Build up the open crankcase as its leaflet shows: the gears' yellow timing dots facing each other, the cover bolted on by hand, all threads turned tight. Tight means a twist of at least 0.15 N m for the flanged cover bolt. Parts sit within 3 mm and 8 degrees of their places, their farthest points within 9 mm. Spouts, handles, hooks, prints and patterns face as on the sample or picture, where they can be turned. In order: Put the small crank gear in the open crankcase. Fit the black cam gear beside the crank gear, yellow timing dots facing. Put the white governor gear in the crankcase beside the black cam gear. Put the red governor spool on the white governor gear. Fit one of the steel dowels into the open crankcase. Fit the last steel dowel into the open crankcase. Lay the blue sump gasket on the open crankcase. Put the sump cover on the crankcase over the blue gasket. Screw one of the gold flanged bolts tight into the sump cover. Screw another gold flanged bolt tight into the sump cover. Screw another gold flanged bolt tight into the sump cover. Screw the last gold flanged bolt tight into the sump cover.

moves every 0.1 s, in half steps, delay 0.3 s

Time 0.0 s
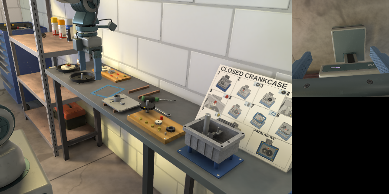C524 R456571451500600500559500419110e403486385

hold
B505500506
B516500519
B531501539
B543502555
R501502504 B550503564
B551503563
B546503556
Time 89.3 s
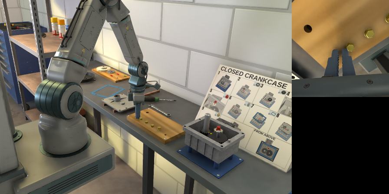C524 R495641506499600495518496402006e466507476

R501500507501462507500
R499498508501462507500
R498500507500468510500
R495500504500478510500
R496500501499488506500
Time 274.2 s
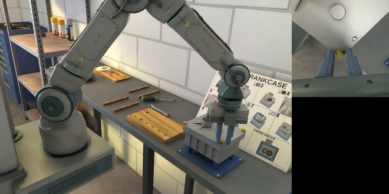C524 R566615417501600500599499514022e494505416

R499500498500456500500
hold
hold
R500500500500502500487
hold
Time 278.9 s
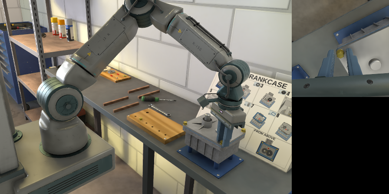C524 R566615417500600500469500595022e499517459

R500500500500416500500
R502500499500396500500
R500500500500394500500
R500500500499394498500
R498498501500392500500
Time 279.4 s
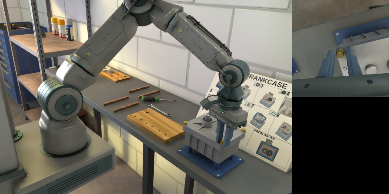C524 R566615417500600500442500581022e498515455

R500498500500392500500
R502500499500392500500
R500500500500394500500
R500500500500394500500
R500500500500392500500
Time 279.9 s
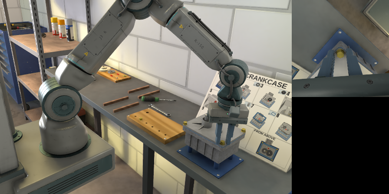C524 R566615417501600500401501487022e497509443

R500500500500392500500
R500498500500394500500
R500500500500394500500
R500500500500392500500
R500500500500400500500
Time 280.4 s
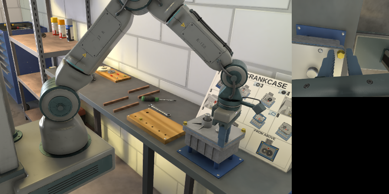C524 R566615417501600500456500410022e496506434

R498498501500436500500
Re498500501
hold
R500502500500500500479
hold
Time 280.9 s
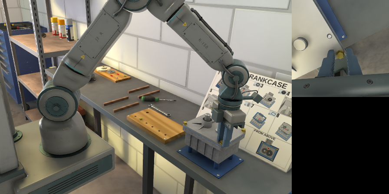C524 R566615417501600500531500405022e495505429

hold
hold
R500500500500508500500
R500500500500546500500
R500500500500588500500
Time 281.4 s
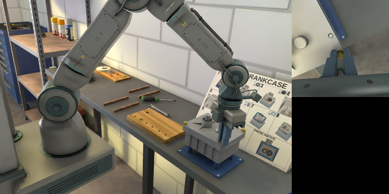C524 R566615417501600500531500405011e495505429

R500500500500608500500
R498500501500612500500
R498500501500612500500
R498502501500612500500
R498502501500612500500
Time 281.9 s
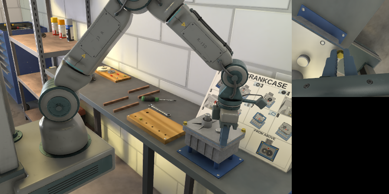C524 R566615417501600500460500409011e495506435

R498502501502612499500
R500502503502610499500
R500502503502610499500
R501502502502612499500
R501502502502608499500
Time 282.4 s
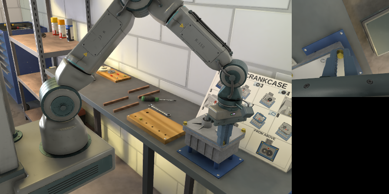C524 R566615417500600499401500487011e497510445

R501500502502588499500
R501500502502568499500
R501500502502556499500
R501500502502554499500e504514523
R501500502502554499500
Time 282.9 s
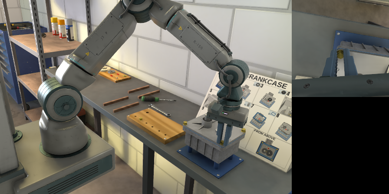C524 R566615417500600500425500566011e498514453

R503500503502550499500
R504500502502530499500
R504500502502512499500
hold
hold
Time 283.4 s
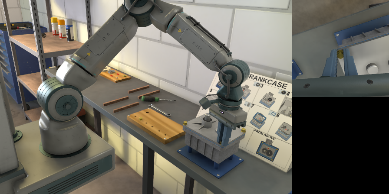C524 R566615417500600500459500591011e499517458

R503500500500514497500
R503500500500528497500
R503500500500534500500
R503502500500532500500
R503502500499522498500
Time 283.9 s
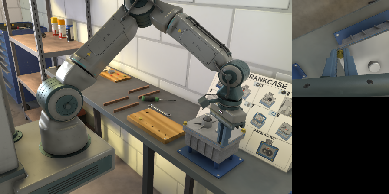C524 R566615417500600500469500595011e499518459

hold
hold
R503502500502502499516
hold
hold
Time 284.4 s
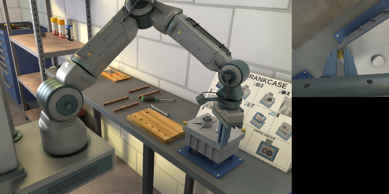C524 R566615417500600500484500599011e499519460

hold
hold
hold
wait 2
R500498500
R500488500
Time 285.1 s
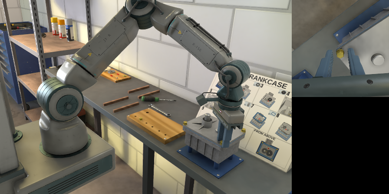C524 R566615417501600500485500599027e499519460

R500476500
R500470500
R500472500
R500482500
hold
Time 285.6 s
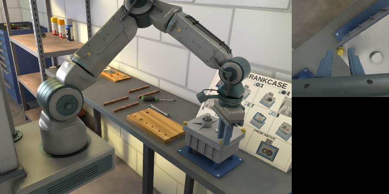C524 R566611417501600500485500599027e498517460

hold
hold
R498492501500492500500
R495482507500480500500
R482474522500462500500
R469472538498446501500
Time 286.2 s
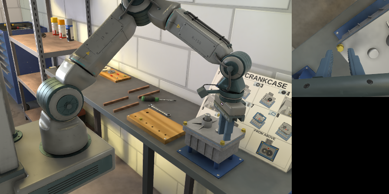C524 R566609417501600500484500599027e497516459

R457480554498434501500
R450492562500428500500
R447502565500424500500
R447508565500424500500
R450514565501424502500
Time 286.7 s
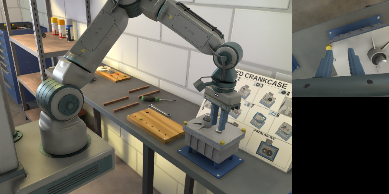C524 R559603427500600500443500582027e484506459

R450516565500424503500
R449518563498426501500
R449518563500426500500
R449520563500424500500
R450522562501424502500
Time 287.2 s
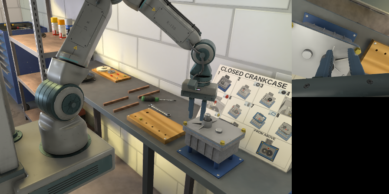C524 R545606444500600500403500526027e472499456

R450524562501424502500
R450524562500426500500
R450524562500426500500
R450526562500424500500
R452528561501424502500
